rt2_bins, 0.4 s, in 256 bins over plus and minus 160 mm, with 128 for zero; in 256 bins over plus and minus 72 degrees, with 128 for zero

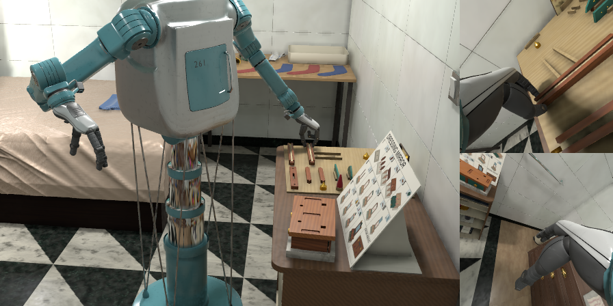R 189 -541 333, -1 1 -100, 100 -1 -1, 96, tips 15 -12 123, 21 106 124, 4 106 125. L 163 603 27, 0 0 -100, -82 -57 0, 8, tips 16 -30 124, 16 -62 125, 7 -44 66. Base. Camera 1206 -1256 832, -58 73 -38, 78 63 1

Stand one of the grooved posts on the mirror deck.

0 128 128 128 128 128 128 0 128 128 128 128 128 128 128 128 128 129 127 138 128 128 128 255 128 128 128 128 128 128 128 127 126 128 128 128
